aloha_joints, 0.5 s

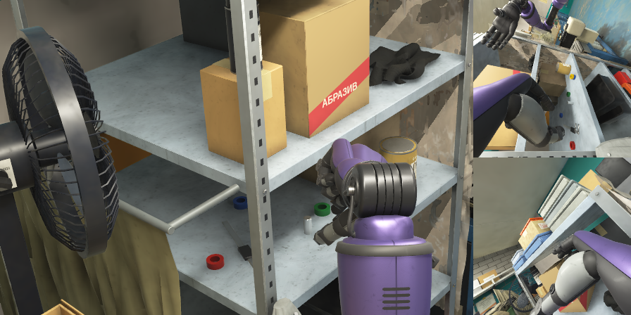R joints 98 36 -38 141 -137 69 -46, 469 0 580, 18 98 -2, 89 -15 43, 168, tips 26 -18 216, 37 182 218, 7 183 219, -22 184 213, -49 181 180. L joints 45 57 14 130 103 -90 -38, 564 423 226, 64 -10 -77, -9 98 -20, 33, tips 26 -41 218, 26 -124 220, 11 -76 130, -17 -70 116, -38 -68 105. Torso joints 430. Camera -21 1513 1040, 52 -71 -47, -83 -55 -8
[0.793, 1.002, 0.247, 2.266, 1.790, -1.577, -0.669, 0.20, 0.026, -0.041, 0.218, 0.026, -0.124, 0.220, 0.011, -0.076, 0.130, -0.017, -0.070, 0.116, -0.038, -0.068, 0.105, 1.713, 0.633, -0.671, 2.469, -2.387, 1.209, -0.800, 1.00, 0.026, -0.018, 0.216, 0.037, 0.182, 0.218, 0.007, 0.183, 0.219, -0.022, 0.184, 0.213, -0.049, 0.181, 0.180, 0.430]

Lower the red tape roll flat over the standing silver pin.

[0.766, 1.012, 0.211, 2.325, 1.735, -1.619, -0.839, 0.20, 0.027, -0.040, 0.218, 0.027, -0.123, 0.220, 0.011, -0.077, 0.130, -0.018, -0.070, 0.116, -0.037, -0.069, 0.105, 1.718, 0.632, -0.670, 2.465, -2.384, 1.210, -0.801, 1.00, 0.026, -0.018, 0.216, 0.037, 0.182, 0.218, 0.007, 0.183, 0.219, -0.022, 0.184, 0.213, -0.049, 0.181, 0.180, 0.428]
